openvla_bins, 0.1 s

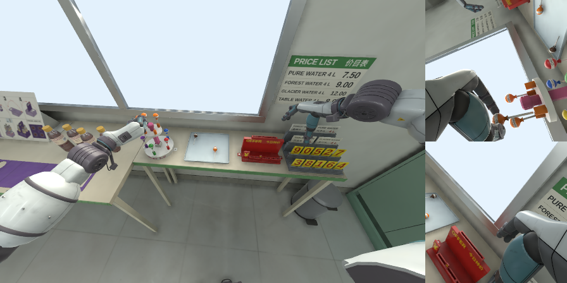R 360 -57 613, -3 60 80, -30 -77 57, 119, tips 21 -14 152, 30 130 154, 6 130 154. L -351 -104 665, -19 -63 76, -95 32 3, 9, tips 22 -37 153, 23 -78 154, 9 -55 79. Base. Camera 678, 0 -68 -74

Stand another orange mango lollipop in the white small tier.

128 128 128 128 128 128 255 128 128 128 128 128 128 128 128 128 128 130 129 128 128 128 0 128 128 128 128 128 128 128 128 128 128 128 128
